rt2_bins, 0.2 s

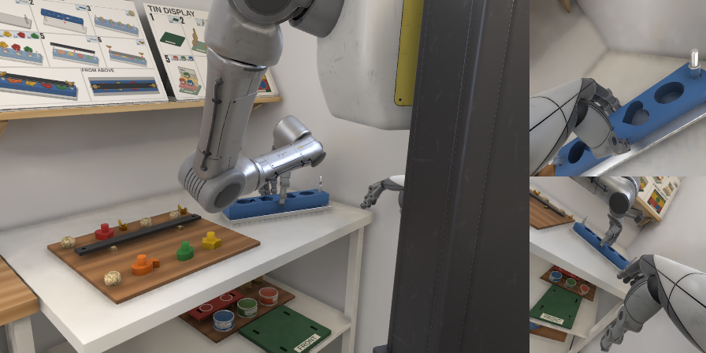R 357 -160 61, 31 12 -94, 88 33 34, 104, tips 9 -10 133, 25 112 135, 7 113 135, -11 113 131. L 619 35 47, -1 -1 -100, -99 -16 1, 51, tips 13 -16 134, 25 -83 135, 6 -84 135, -11 -84 131. Base. Camera -485 400 415, 93 -27 -25, -28 -96 2

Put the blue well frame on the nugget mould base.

0 128 128 128 128 128 128 0 128 128 128 128 128 128 128 128 128 128 128 128 128 127 127 128 128 128 163 126 155 139 129 113 133 128 118 131 128 125 129 128 128 128
